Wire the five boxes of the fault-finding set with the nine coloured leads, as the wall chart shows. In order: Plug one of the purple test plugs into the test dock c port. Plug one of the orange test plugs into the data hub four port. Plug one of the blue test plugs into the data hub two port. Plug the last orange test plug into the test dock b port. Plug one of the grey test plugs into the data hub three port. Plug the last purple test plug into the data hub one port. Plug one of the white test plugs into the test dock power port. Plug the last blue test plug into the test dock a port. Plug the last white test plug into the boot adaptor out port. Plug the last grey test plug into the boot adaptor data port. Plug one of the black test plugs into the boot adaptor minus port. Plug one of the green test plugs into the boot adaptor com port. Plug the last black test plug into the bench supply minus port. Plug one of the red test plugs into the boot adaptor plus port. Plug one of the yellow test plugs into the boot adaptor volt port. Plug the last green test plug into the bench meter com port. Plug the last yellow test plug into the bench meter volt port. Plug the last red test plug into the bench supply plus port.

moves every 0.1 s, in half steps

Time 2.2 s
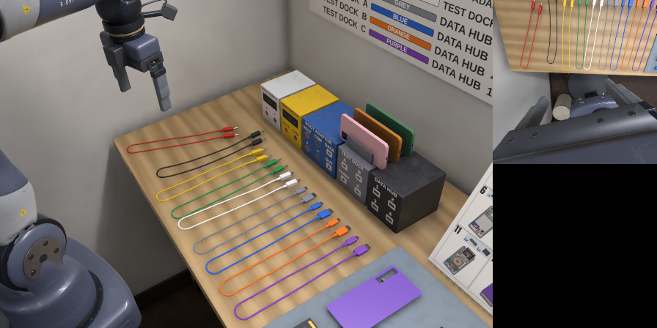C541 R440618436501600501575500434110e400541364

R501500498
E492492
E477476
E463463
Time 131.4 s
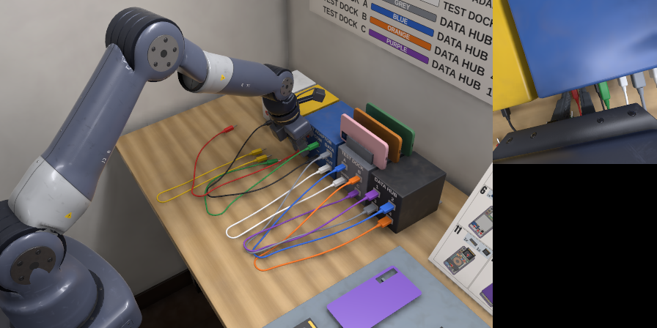C541 R516686471526595516550500414020e453580414

R499456497
R494430499
R484418500500504500500
R454434503500510500500
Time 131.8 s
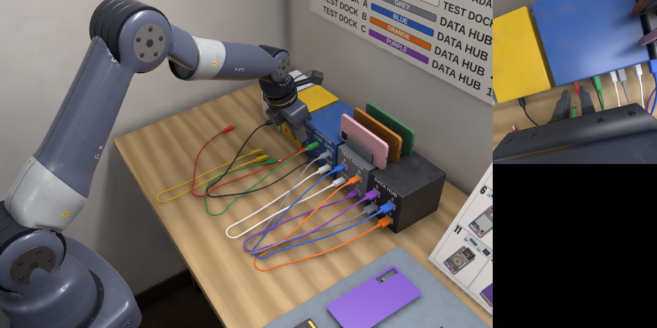C541 R514673471527595516549501413020e448573410

R425456505499514502500
R408480507499516502500
R408500507497516501500
R430528505497512501500
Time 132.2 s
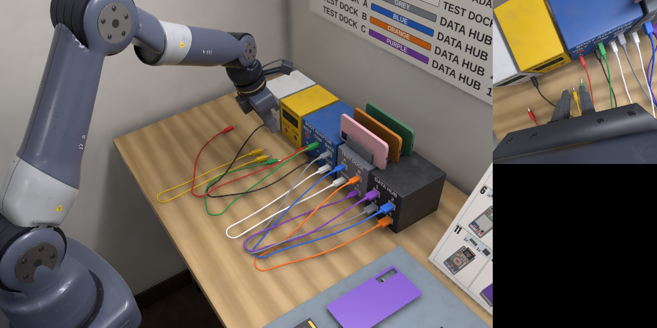C541 R496668472528595512539500408020e437565410

R457548503500508500500
R482546499
R494534499
R499518497
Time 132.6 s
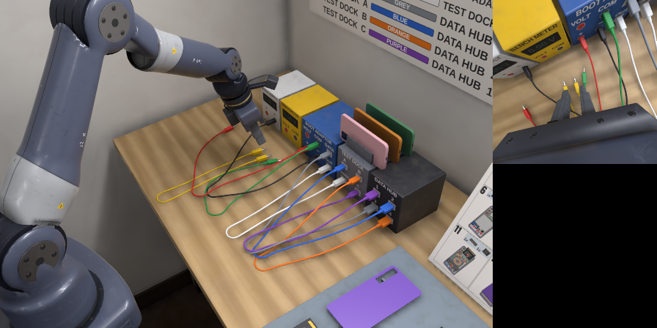C541 R490677473528595511536500407020e437567413

hold
R501498498
hold
hold
hold
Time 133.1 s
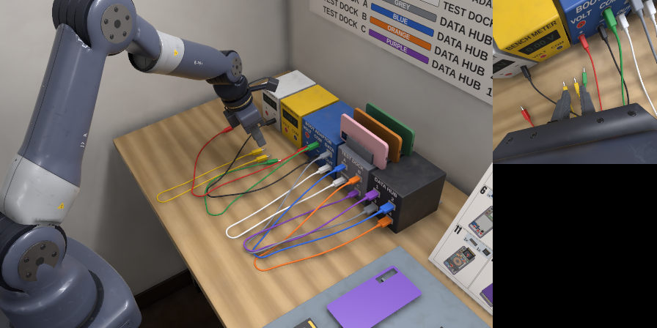C541 R491678473528595511536500407020e437567414

R514510504
R529522510500500500497
R535534511
R531538511
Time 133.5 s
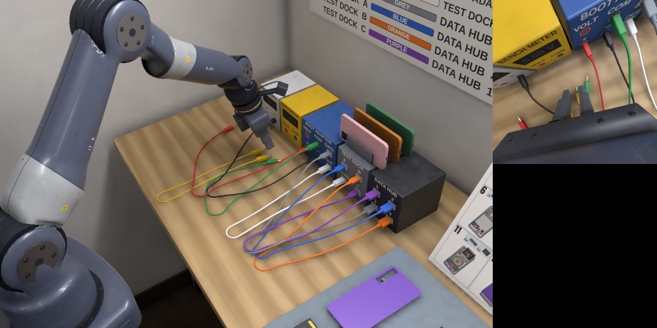C541 R497683475528596511536500407017e441572416

R519536507
R506526501
R499516497
R499512497
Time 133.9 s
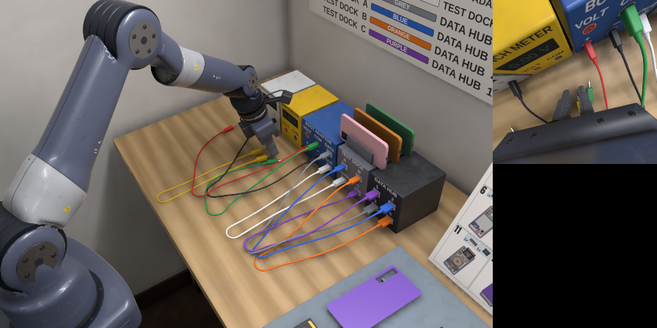C541 R498689476528595511536500407017e444577419

R501510498
R499510497
R495508497
R490506494
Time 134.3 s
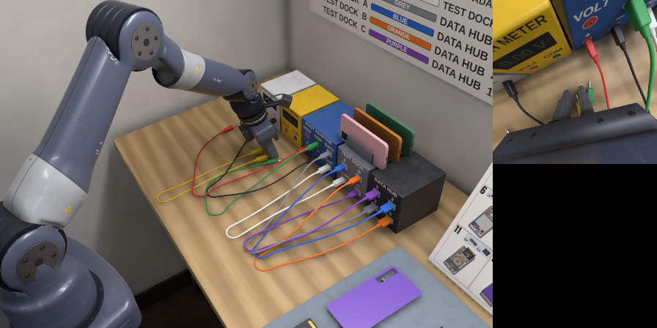C541 R498691476528595511536500407017e444578420

R483502490
R478498490
R477498491
R478498490
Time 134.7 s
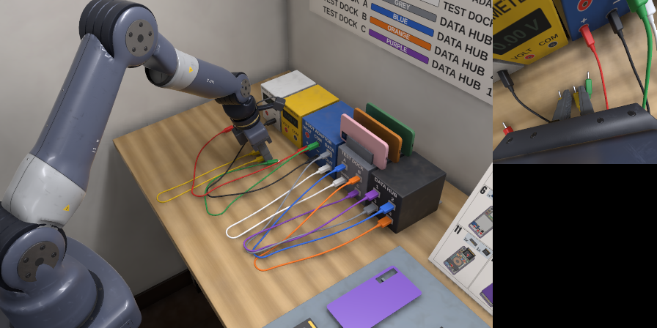C541 R494692474528595511536500407017e442576419

R477500489
R480500491
R488500493
hold
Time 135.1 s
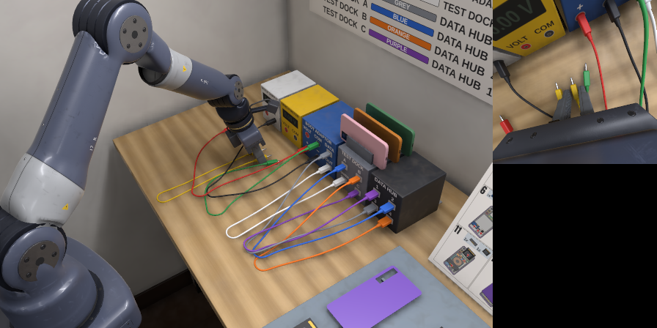C541 R490692473528595511536500407017e441574419

hold
R499502497500500500483
hold
hold
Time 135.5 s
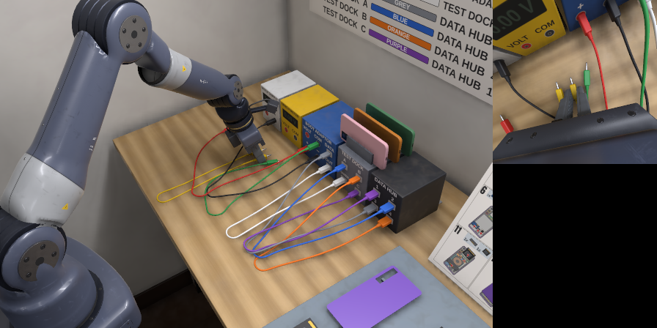C541 R490692473528595511536500407010e440574419

hold
hold
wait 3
R503480495
R507456492
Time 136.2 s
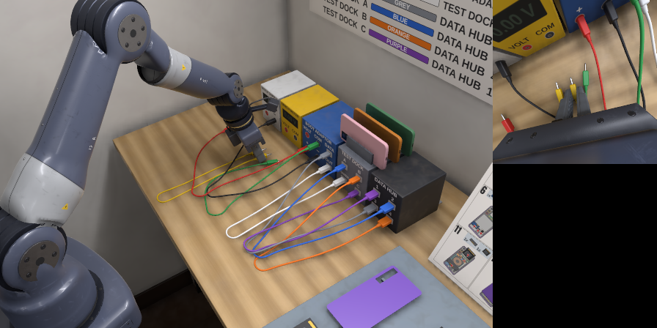C541 R490689472528595511536500407010e440574418

R513436494500498500500
R521436491500494500500
R537446484500488500500
R553462477500484500500
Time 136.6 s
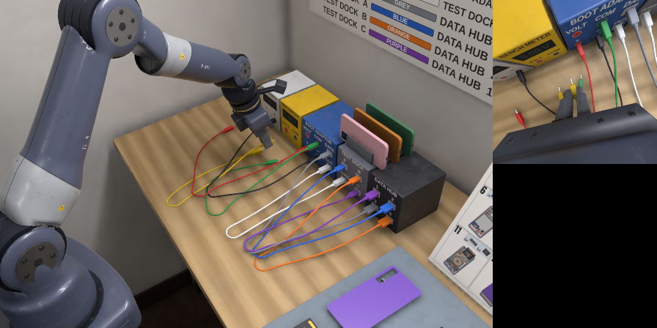C541 R497677470527595513542500409010e439568412

R567478476502484501500
R568492482502486501500
R557498494501490498500
R537500503
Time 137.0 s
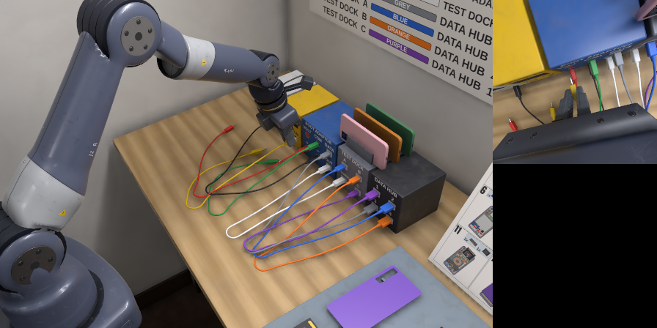C541 R510676468526595515550500413010e446570409

R519500504
R507498500501500498500
hold
hold
R498500499
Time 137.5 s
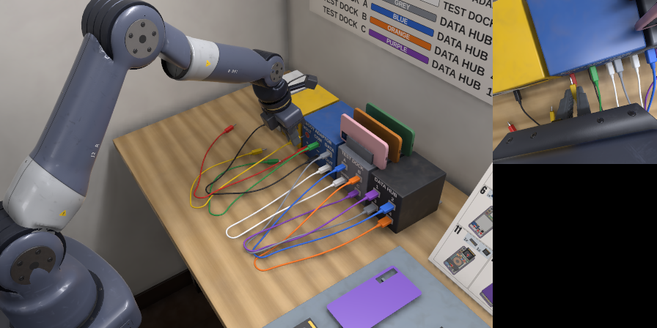C541 R511676468527595516550500413010e447571409

hold
hold
hold
R501498498
R503498499499498502500
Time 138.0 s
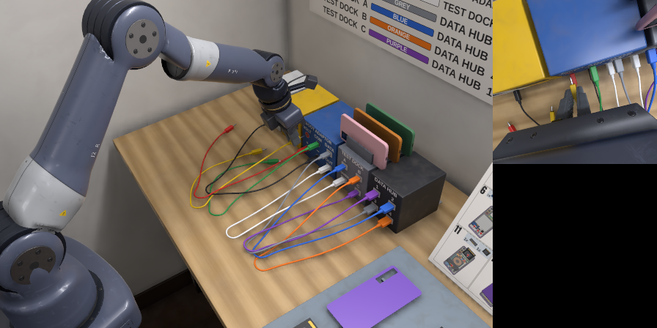C541 R512676468526595515550500413010e447572410

R505498503
R507498504
R508498502
R510498503
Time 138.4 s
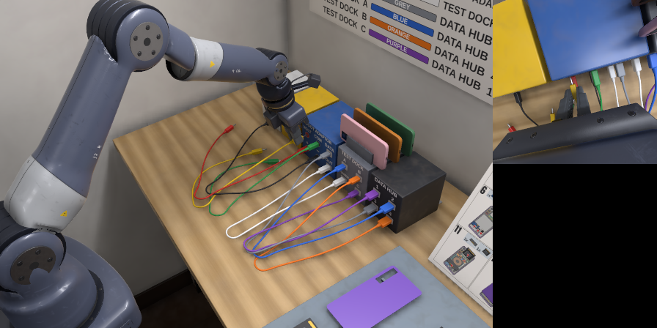C541 R513676469526595515551500414010e449573410

R510498503
R509498505502500501500
R510498506
R512498507
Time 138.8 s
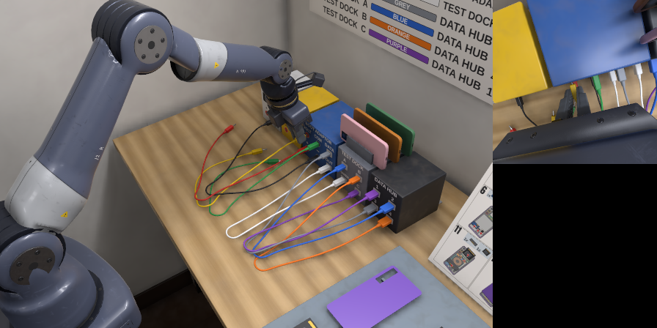C541 R515676470525596515551501414010e450574411

R510498506501500498500
R514498508
R517498510
R519498511
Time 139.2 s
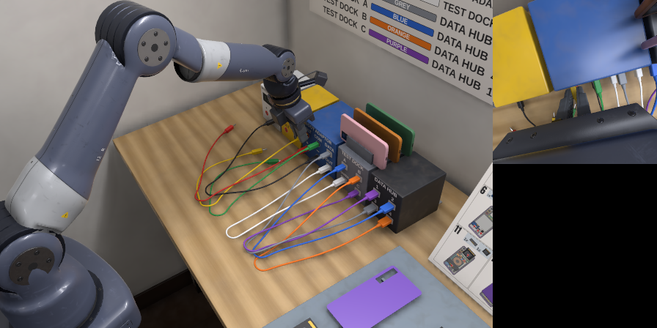C541 R516676471524596514550500414010e451576411

R514498508
hold
hold
R507498504
R500498500503500495510
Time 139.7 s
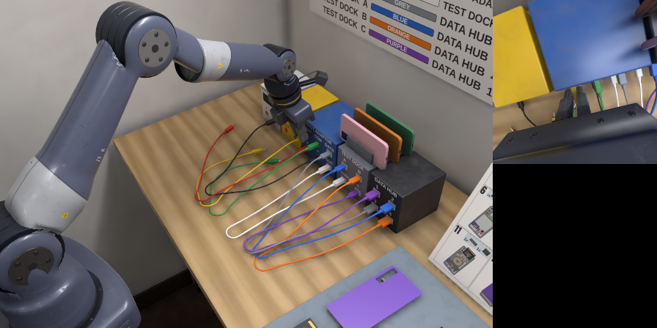C541 R516676471524596514550500414010e451576411

R498498499
hold
hold
R498494499
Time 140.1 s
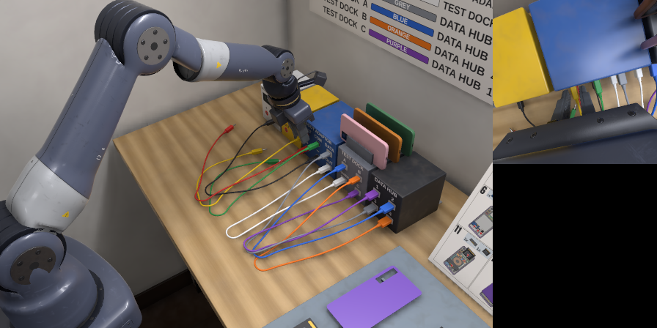C541 R516676471525596515550500414020e450575411

R498480499
R495464497500502500500
R474458494500514500500
R449462491500528500500
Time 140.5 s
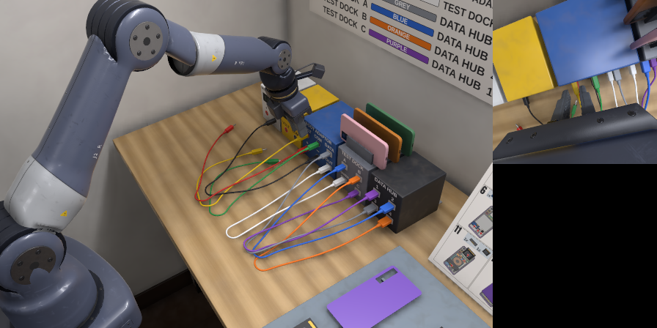C541 R515671471526596515549500413020e447572410

R429478491500538500500
R424500491498542499500
R440526493498532499500
R464542495500518500500
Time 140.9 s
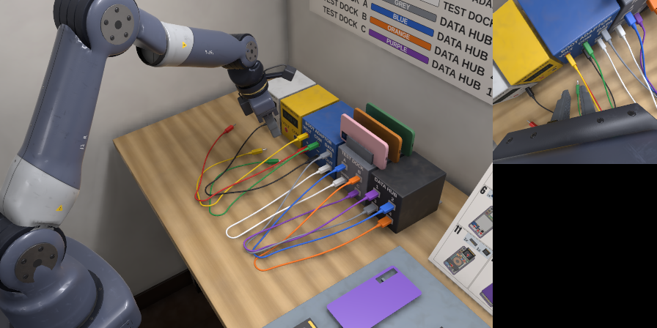C541 R499669469529595507522500402020e439566410

R484542495500510500500
R495528497
R499514497
hold
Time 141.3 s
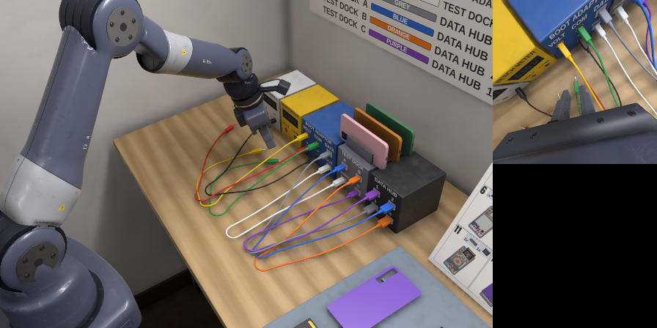C541 R497676469530595505517500401020e440568413

hold
hold
hold
R499508497500508500500
R498518499500516500500
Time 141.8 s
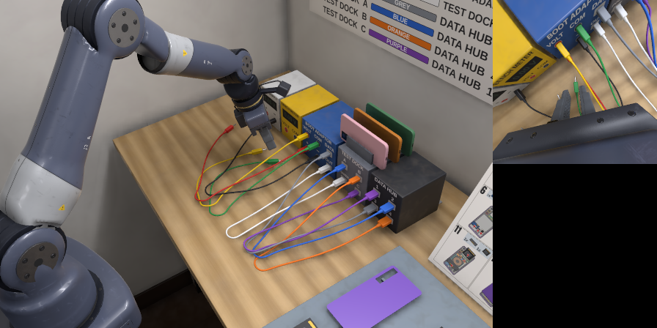C541 R497678469530595504513500401020e440569413

R498524499500520500500
R498528499500520500500
R498534499500518500500
R499540497500514500500
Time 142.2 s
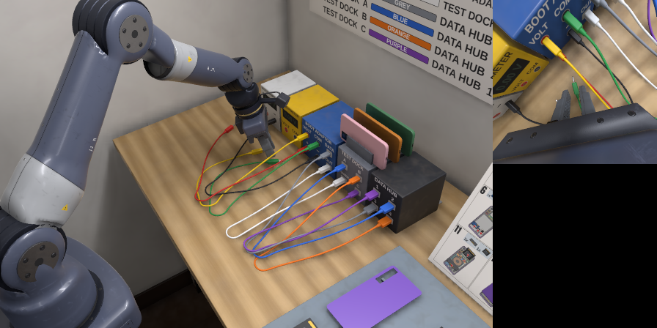C541 R497685469530596500499500400020e441573417

R499534497
R498526499
R498518499
R499516497
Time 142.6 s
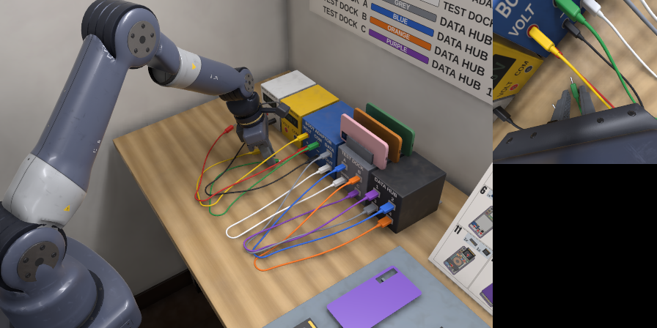C541 R497691469530596499498500400020e443577419

R499510497
R499506497
hold
hold
R499500497500500500480
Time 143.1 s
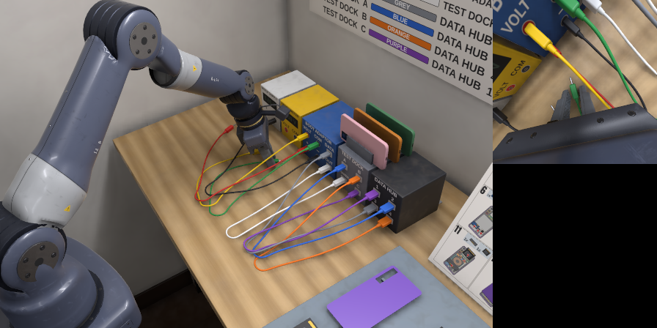C541 R497692469530595499498500400020e443578420

hold
hold
hold
R501500498500498500500
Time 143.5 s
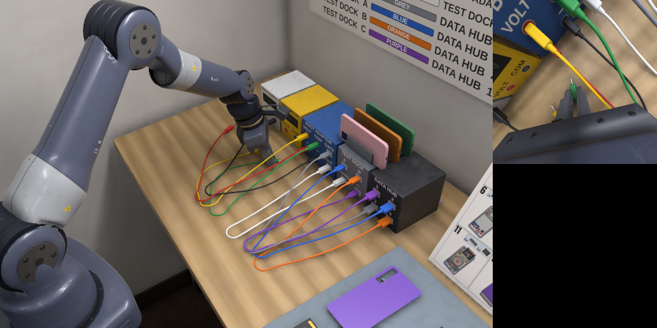C541 R497692469530595500498500400010e443578420

R498490503500490500500
R498480508500482500500
R499472513500474500500
R503472515500470500500
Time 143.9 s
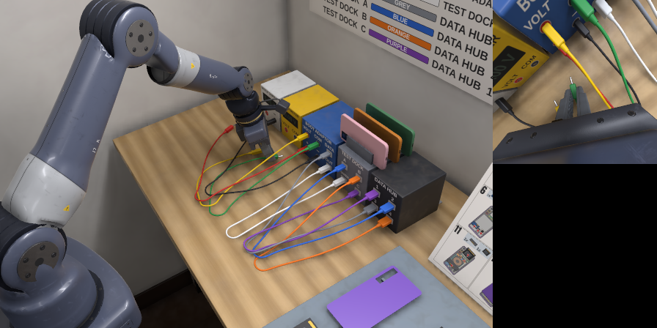C541 R497689471530595503510500401010e442576419

R507480516502468501500
R509490517502468501500
R512494516500470500500
R512496516500472500500
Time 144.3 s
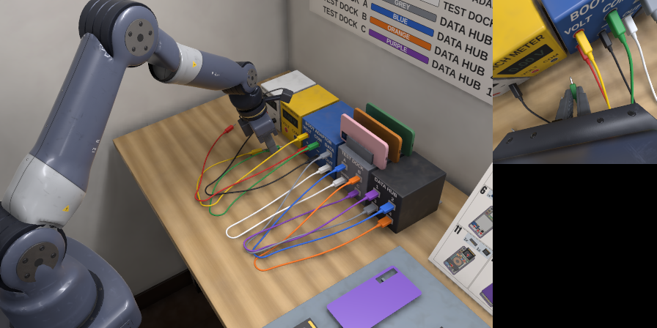C541 R499686475528596510533500406010e443575418

R514498515502472501500
R519500516503472499500
R523500516501482498500
R523500511501494498500
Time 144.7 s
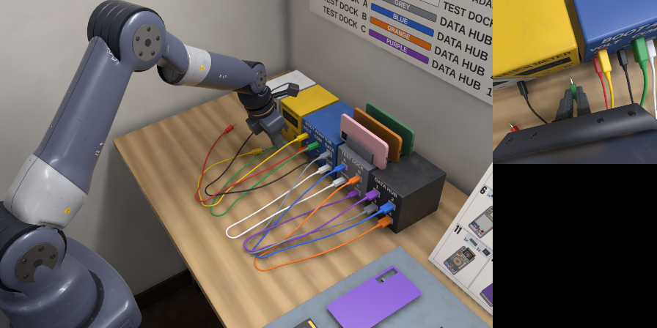C541 R503686479526595515550500413010e446578418

R514500504
hold
hold
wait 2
R500496500
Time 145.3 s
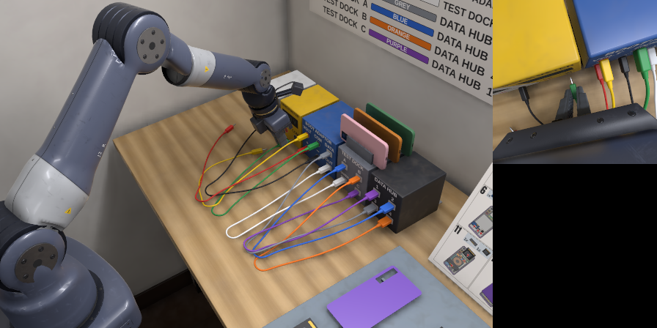C541 R505686479526595516550500413010e447579418

R503496502
R506496501
R508498502
R510498503
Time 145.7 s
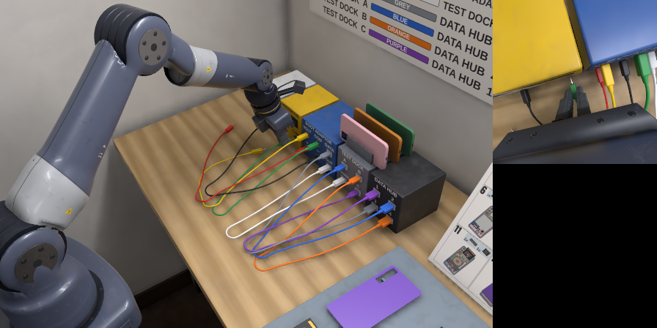C541 R506686480526595516550500413010e447580418

R510498503
R508498502
R510496503
R513496505
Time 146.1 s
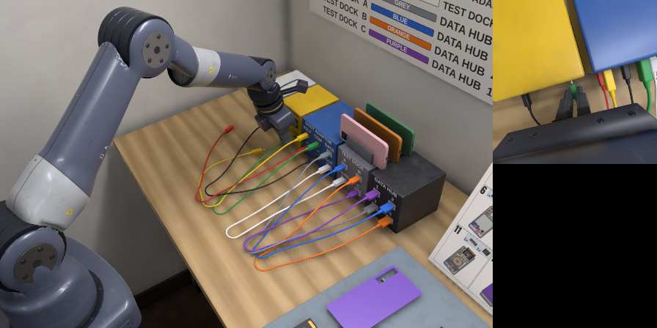C541 R508686481526595515550500413010e448581419

R515496506
R513496505
R515496506
R518496508
